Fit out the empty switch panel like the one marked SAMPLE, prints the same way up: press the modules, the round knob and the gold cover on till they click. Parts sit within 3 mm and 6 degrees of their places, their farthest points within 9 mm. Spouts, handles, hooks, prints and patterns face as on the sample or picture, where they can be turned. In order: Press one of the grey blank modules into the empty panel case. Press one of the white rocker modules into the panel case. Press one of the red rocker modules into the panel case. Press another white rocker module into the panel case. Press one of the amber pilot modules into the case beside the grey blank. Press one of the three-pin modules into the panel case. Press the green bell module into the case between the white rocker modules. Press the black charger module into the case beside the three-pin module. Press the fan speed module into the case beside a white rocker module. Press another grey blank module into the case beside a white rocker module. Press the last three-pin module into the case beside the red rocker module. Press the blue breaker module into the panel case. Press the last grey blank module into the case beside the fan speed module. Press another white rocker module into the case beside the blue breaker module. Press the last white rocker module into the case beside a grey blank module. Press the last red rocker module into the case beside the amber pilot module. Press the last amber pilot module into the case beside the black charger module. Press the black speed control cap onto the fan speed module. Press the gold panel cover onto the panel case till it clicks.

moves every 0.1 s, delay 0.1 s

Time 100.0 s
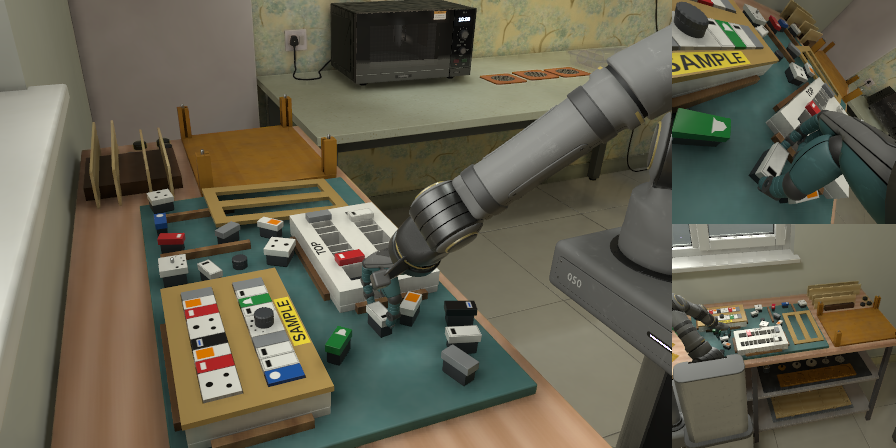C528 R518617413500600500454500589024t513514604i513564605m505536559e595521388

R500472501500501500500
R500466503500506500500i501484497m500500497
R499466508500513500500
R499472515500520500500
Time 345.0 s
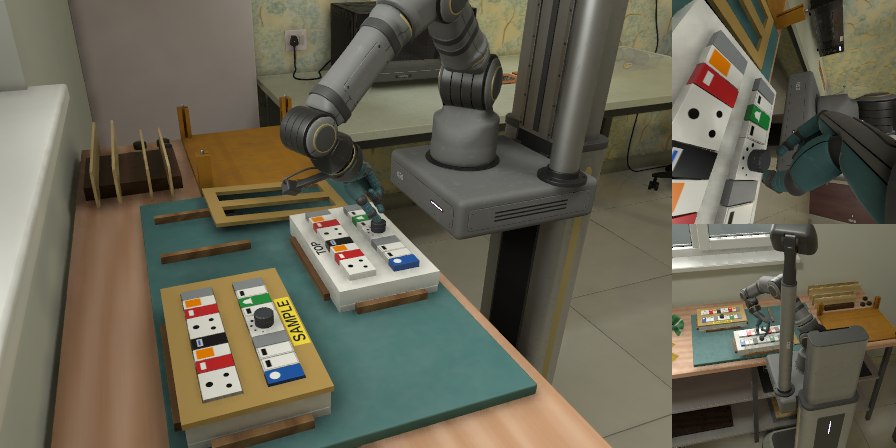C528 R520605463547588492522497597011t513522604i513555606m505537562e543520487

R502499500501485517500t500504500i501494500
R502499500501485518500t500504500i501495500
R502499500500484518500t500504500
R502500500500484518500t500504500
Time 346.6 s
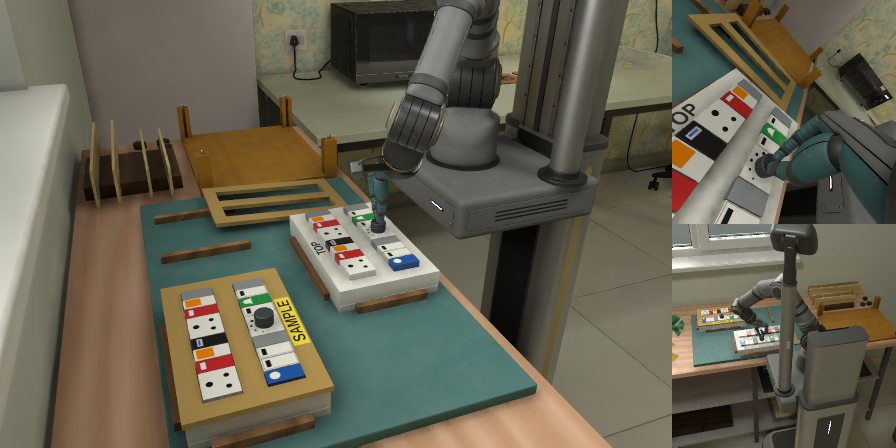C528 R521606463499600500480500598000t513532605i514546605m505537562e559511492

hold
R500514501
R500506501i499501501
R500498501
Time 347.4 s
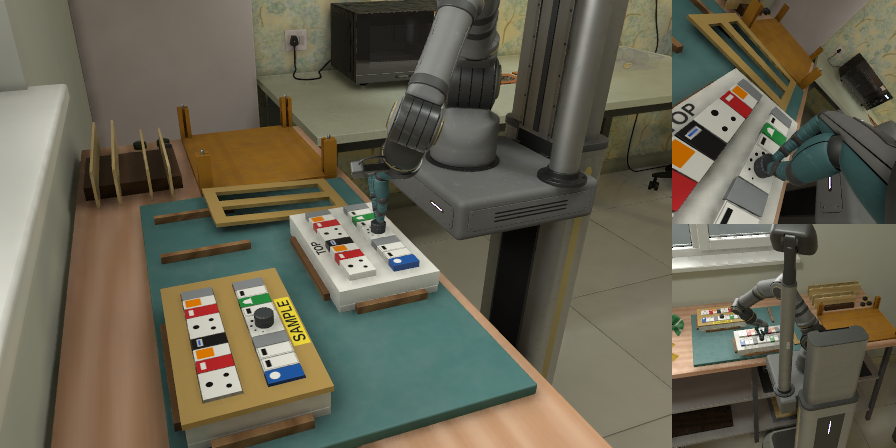C528 R521605463500600500480500598000t513532604i513547606m505537562e559511493

Ri500500499
hold
R499498501
R499496501t500499500
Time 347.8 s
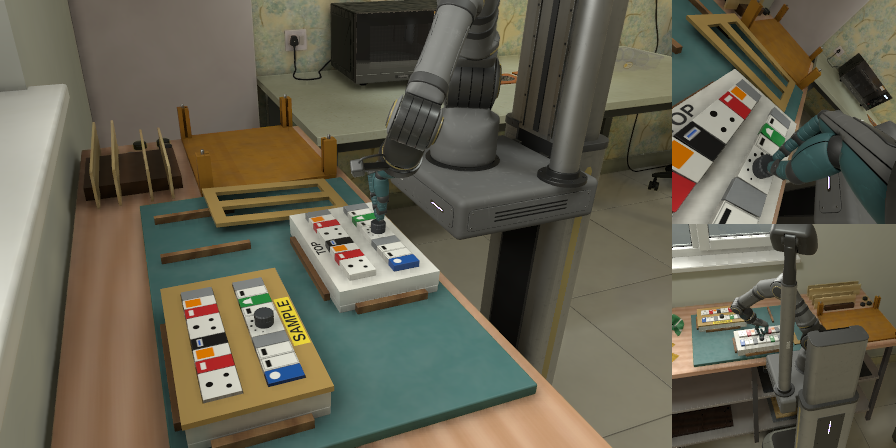C528 R521605463500600501480499598000t513533605i514547605m505537562e559511493

R499494500
R499492500
R499493500
hold
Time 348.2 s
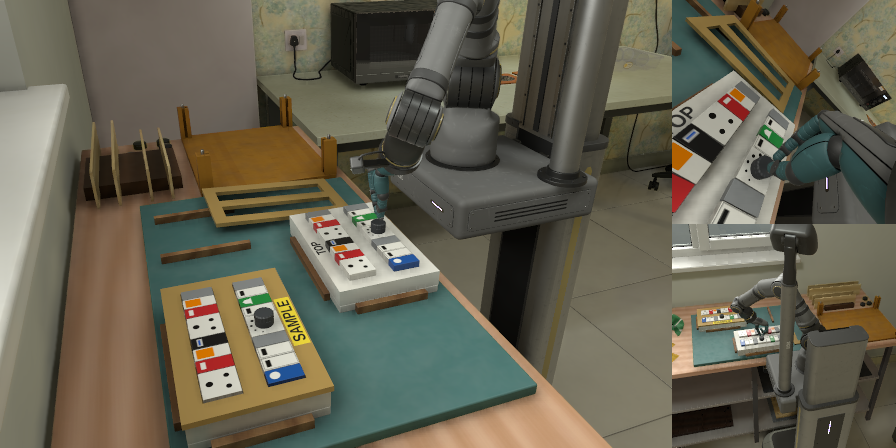C528 R521603463500600501480499598000t513532605i514547605m505537562e559510493

hold
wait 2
Rt500499500i500502501m500500501
Rt500490502i499512503m500501509
Rt500475502i502526502m499511528
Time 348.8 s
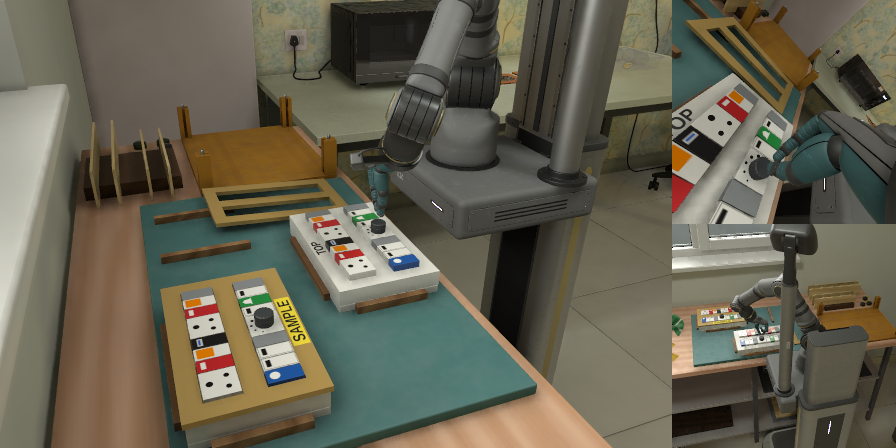C528 R521603463500600501480499598000t513531605i513548606m505537563e559510494

Rt500464499i505534499m499537539
Rt500467497i505529497m500549533
Ri505519496m501538515
Rm501521502
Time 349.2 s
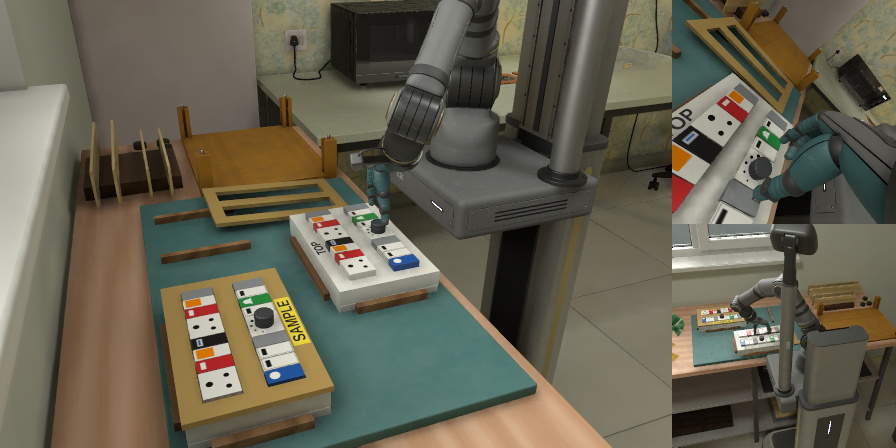C528 R521603463500600501480499598071t513496605i517584606m504574605e559510494

Rt500496499i502503499m501510499
hold
hold
R497500505t500505501i500495500m500492500
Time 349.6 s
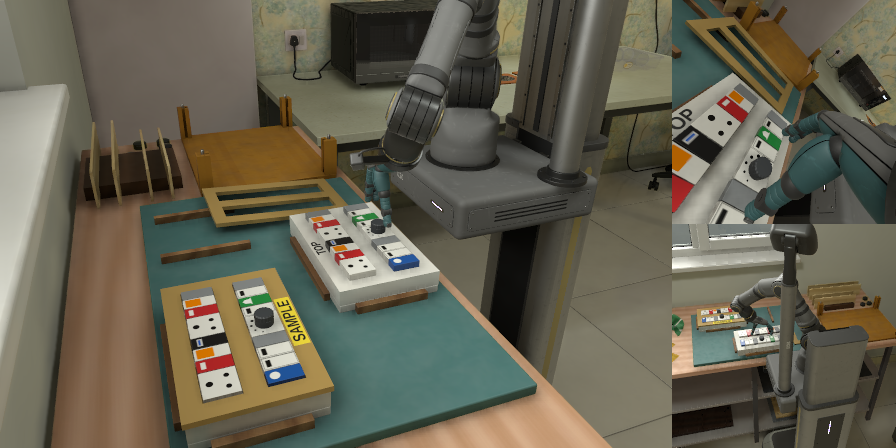C528 R521603463500600501480499598081t513490603i520588605m505589605e559510494

R493500510t500511501i500489500m500487500
R484499519499499501500t500512501i500489500m500487500
R476499528499498501500t500512500m500488500
R467499539499497501500t500511500i500493499m500488500
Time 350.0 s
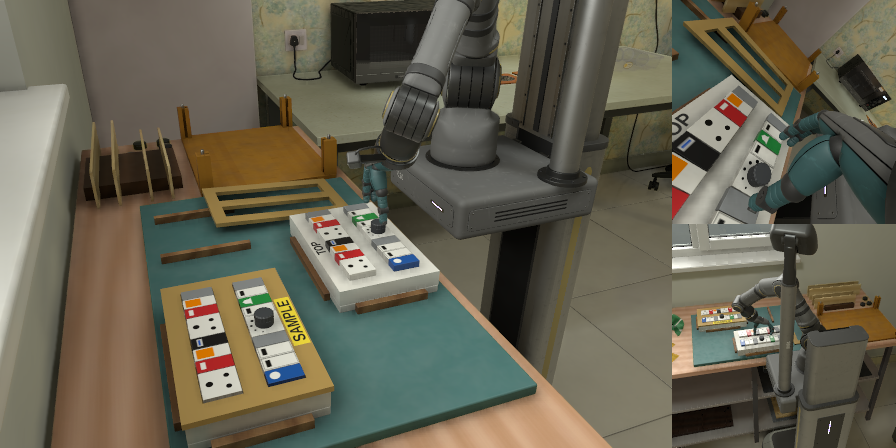C528 R518603466499600500479500598063t513501605i520576606m505576605e559509496

R460500548500496501500t500512500i500488500m500489500
R456500554500496502500t500505500m500495500
R454500557500495502500t500504500i500495500m500496500
R453500558499495502500t500503500i500498500m500498500
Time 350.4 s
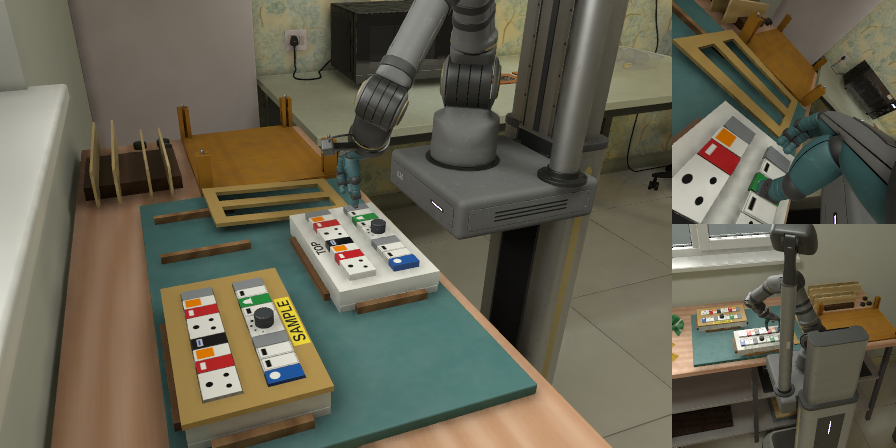C528 R506603481498600499475500597042t513511605i520565605m505566605e556506502

R453500558499495502500
R454500557500496502500t500506499i500496499m500497499
R454501556500496502500t500501500i500499500m500500501
R458508552500496502500t500501500m500501500
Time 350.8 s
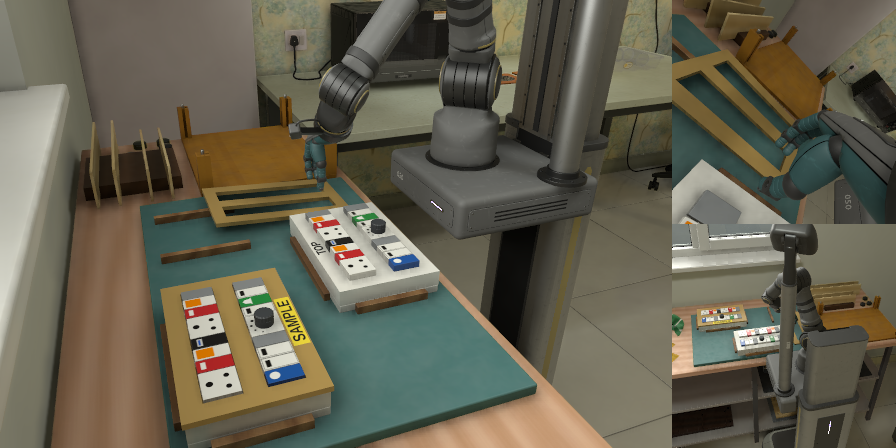C528 R490603499496600498471501596035t513515604i520563605m505563605e553505507

R462515547500496502500
R471523535500496502500
R480527524
R489526513499498501500
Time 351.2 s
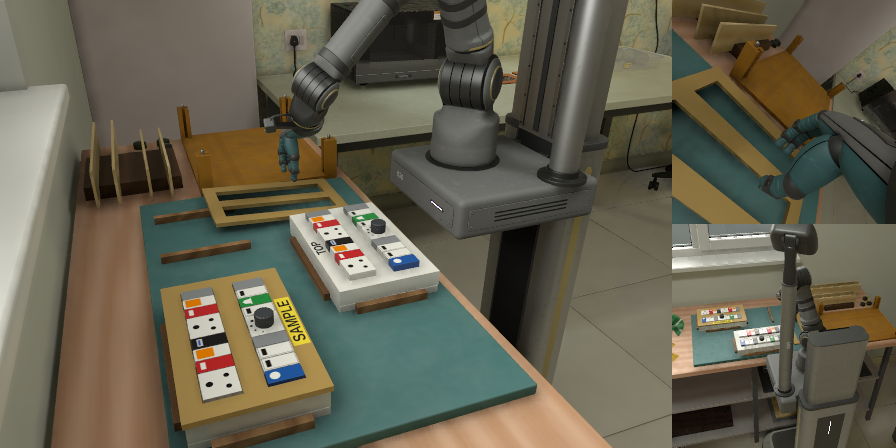C528 R479608513495600498466500594036t513515604i520564605m505564605e547508505

R495520506499498501500
R498512502
R500506501
hold
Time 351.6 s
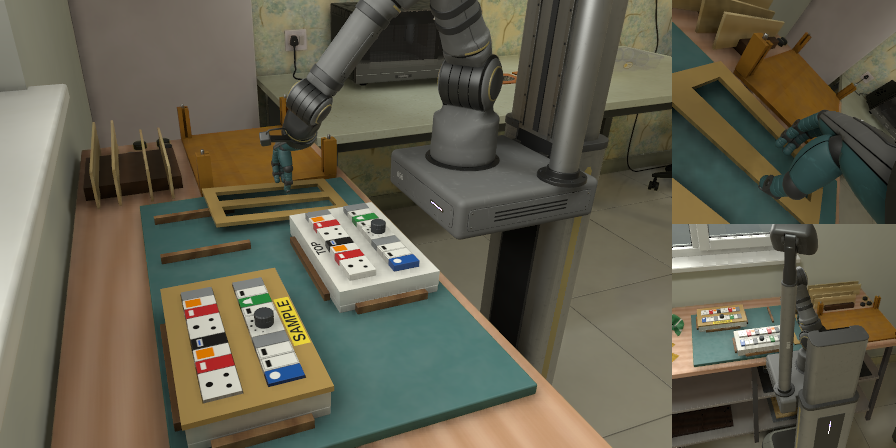C528 R477614515494600497465501594036t513515604i520564605m505564605e544510503

hold
hold
R499501500
R498503499501501500500
R498508499
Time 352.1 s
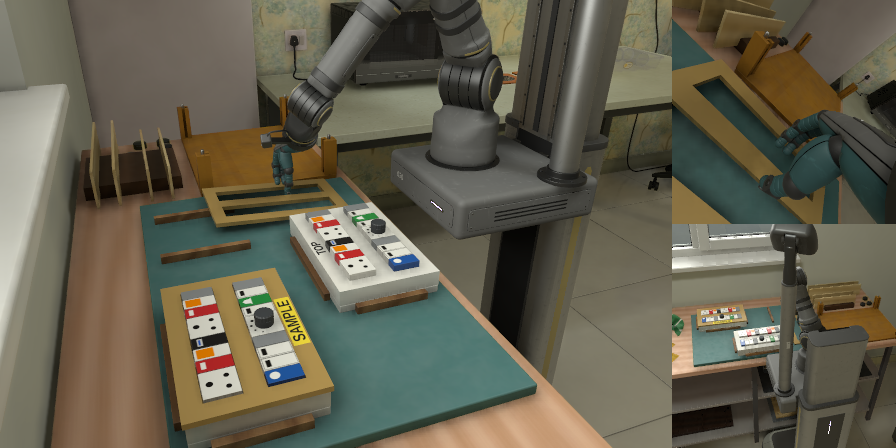C528 R477614515494600497464501593036t513515604i520564605m505564605e544510502

R499512500
R500515501500500500500
R500516501
R500514501
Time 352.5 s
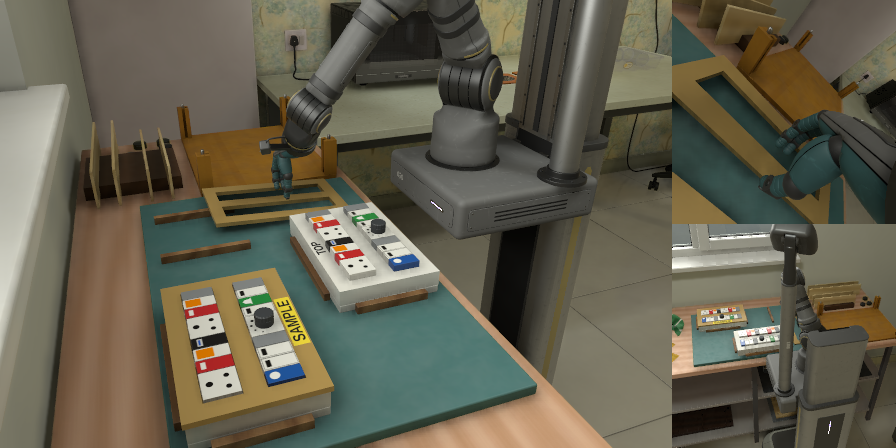C528 R477618515494600498465500594036t513515604i520564605m505564605e541512499

R499511500
hold
R499503500
hold
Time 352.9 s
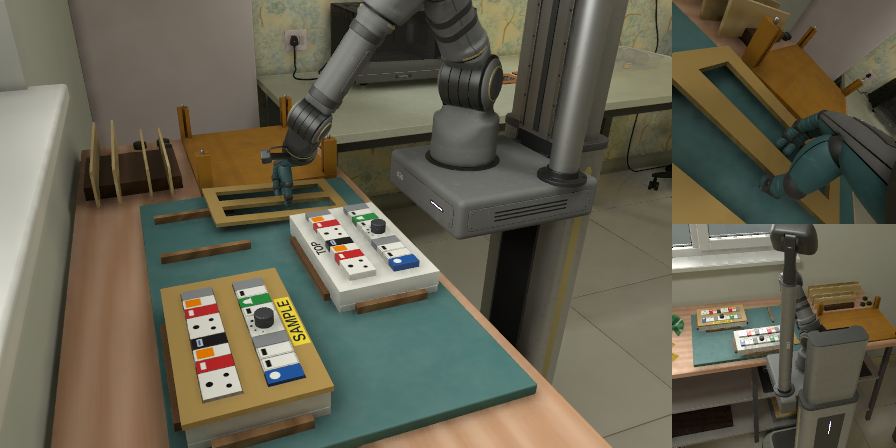C528 R476621515494600498465500594036t513515604i520564605m505564605e540514498

hold
hold
Rt500503500i500497500m500498500
Rt500505500i500495500m500495500
hold
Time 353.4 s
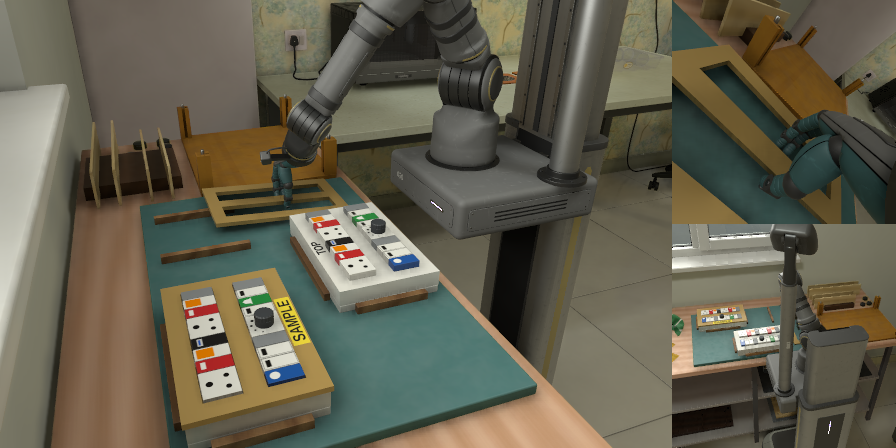C528 R476622515494600498465500594032t513517605i520561605m505562605e540514498

Rt500504500i500495500m500496500
Rt500504500i500495500m500496500
Rt500504500i500495500m500496500
Rt500499500i500500499m500495500
